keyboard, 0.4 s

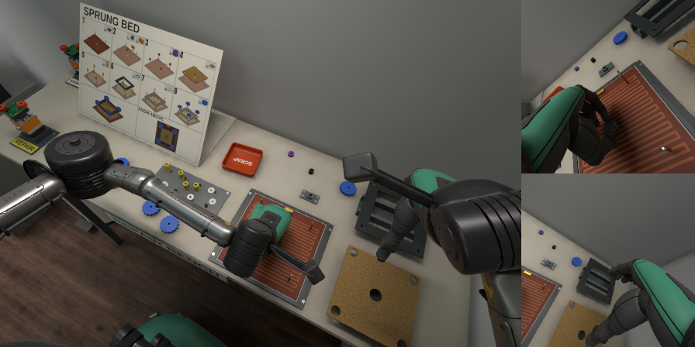R 214 364 169, 0 100 0, 52 0 85, 96, tips 15 -12 123, 21 106 124, 4 106 125, -13 107 122, -28 104 102. L 55 582 218, 0 100 -1, -43 -1 -90, 0, tips 18 -38 106, 19 -57 106, 7 -43 70, -9 -40 61, -21 -39 56. Base. Camera 603, 3 83 56, 100 -4 0

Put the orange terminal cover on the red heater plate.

L> a44 r39 w16 e5 z14 thumb -1 7 0 index -1 -7 0 ring 0 0 2 little 0 0 1
